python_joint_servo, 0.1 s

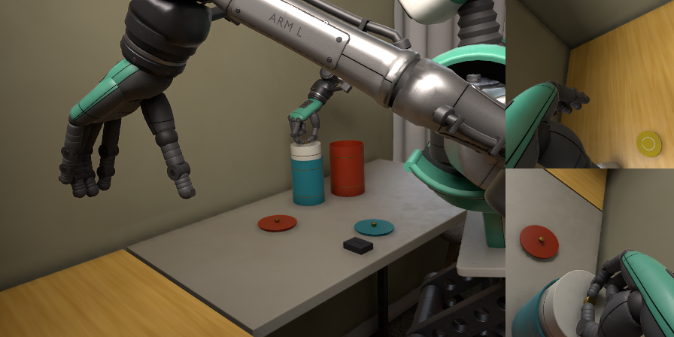R joints 65 70 -43 76 109 -79 -57, 538 -418 178, 4 4 -100, 55 83 5, 1, tips 18 35 107, 19 57 109, 6 45 63, -10 43 56, -22 42 51. L joints 98 111 -58 112 101 -83 4, 356 496 346, -1 0 -100, -100 -1 1, 96, tips 15 12 123, 21 -106 124, 4 -106 125, -13 -107 122, -28 -104 102. Torso joints 222. Base. Camera 24 850 477, 47 -85 -26, -88 -46 -8
right.servo_j([1.126, 1.226, -0.745, 1.324, 1.896, -1.372, -1.000])
right.gripper.move(0.001)
right.move_thumb(0.018, 0.035, 0.107)
right.move_index(0.019, 0.057, 0.109)
right.move_middle(0.006, 0.045, 0.063)
right.move_ring(-0.010, 0.043, 0.056)
right.move_little(-0.022, 0.042, 0.051)
left.servo_j([1.718, 1.945, -1.007, 1.952, 1.761, -1.453, 0.069])
left.gripper.move(0.096)
left.move_thumb(0.015, 0.012, 0.123)
left.move_index(0.021, -0.106, 0.124)
left.move_middle(0.004, -0.106, 0.125)
left.move_ring(-0.013, -0.107, 0.122)
left.move_little(-0.028, -0.104, 0.102)
torso.move(0.222)
base.move(0.000, 0.000, 0.000)

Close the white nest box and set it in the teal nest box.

right.servo_j([1.065, 1.225, -0.748, 1.322, 1.905, -1.318, -1.038])
right.gripper.move(0.000)
right.move_thumb(0.021, 0.056, 0.093)
right.move_index(0.023, 0.035, 0.092)
right.move_ring(-0.011, 0.043, 0.055)
left.servo_j([1.718, 1.947, -1.008, 1.952, 1.762, -1.452, 0.067])
